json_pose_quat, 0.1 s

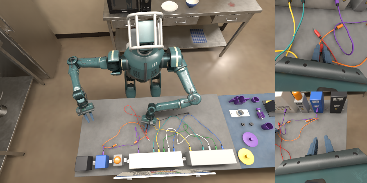R 412 -413 171, 61 19 -77, 29 -96 0, 22. L 478 -10 18, 61 -22 -76, -31 -95 3, 11. Base. Camera 702 -68 1159, -45 1 -89, 6 100 -2
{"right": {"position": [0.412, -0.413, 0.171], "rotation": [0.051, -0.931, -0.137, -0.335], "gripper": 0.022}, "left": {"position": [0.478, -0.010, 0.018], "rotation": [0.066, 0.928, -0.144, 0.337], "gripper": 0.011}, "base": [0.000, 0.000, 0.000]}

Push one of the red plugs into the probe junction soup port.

{"left": {"gripper": 0.000}}
